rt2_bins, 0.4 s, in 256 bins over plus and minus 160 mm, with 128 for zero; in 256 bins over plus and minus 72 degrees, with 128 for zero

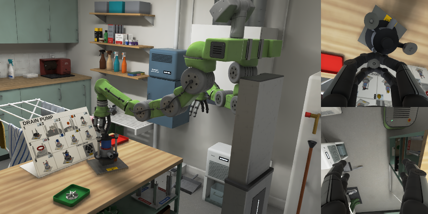R 465 -394 209, 0 0 -100, 0 100 0, 126, tips 18 -74 147, 18 74 147, -18 74 147, -18 -74 147. L 646 276 181, 0 0 -100, -27 96 0, 0, tips 19 6 145, 18 -5 146, -18 -6 145, -18 6 145. Base. Camera -619 1205 759, 65 -72 -26, -73 -68 5

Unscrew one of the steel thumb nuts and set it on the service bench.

0 128 128 128 128 128 128 0 128 128 128 128 128 128 128 128 128 128 128 128 128 128 128 129 128 206 255 128 128 128 128 128 128 128 128 128 128 128 128 128 128 128
